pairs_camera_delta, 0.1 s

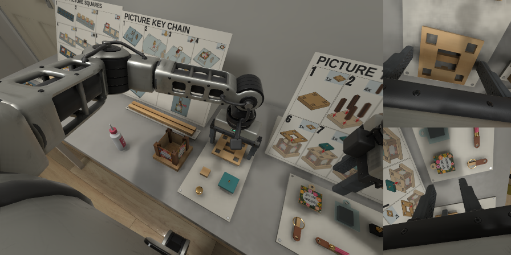R 294 99 335, -1 64 77, -49 67 -56, 40. L 119 60 526, 0 64 77, -87 -37 32, 110. Base. Head 25 50. Camera 461, 0 -64 -77

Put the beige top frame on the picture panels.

R: position x=+0 y=+0 z=+0 | L: grip=-26 | base forward=+0 left=+0 turn_left=+0.0 | head pan=-0.1 tilt=+0.0
